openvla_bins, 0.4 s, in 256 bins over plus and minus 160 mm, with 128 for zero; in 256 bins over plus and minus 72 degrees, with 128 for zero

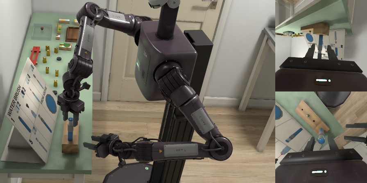R -287 125 1666, -12 79 60, 81 43 -40, 45. L -201 213 1650, -80 -9 59, -56 44 -70, 42. Base. Camera 1298, 12 -79 -60

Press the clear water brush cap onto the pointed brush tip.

133 99 107 128 128 128 105 128 128 128 128 128 128 97 128 128 128
